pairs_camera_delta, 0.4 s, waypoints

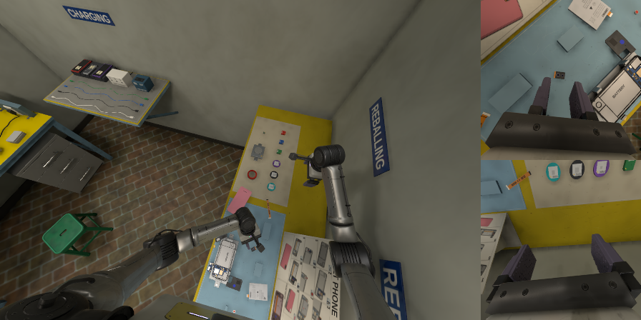R 300 59 706, -1 43 90, 19 -89 42, 94. L 55 398 769, 21 85 48, -94 32 -16, 34. Base. Camera 1800, 0 -44 -90

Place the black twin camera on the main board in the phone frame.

R: position x=+0 y=+0 z=+0 | L: position x=+15 y=+56 z=+28 rotation rx=+0.0 ry=-0.7 rz=-1.4 | base forward=+0 left=+0 turn_left=+0.0
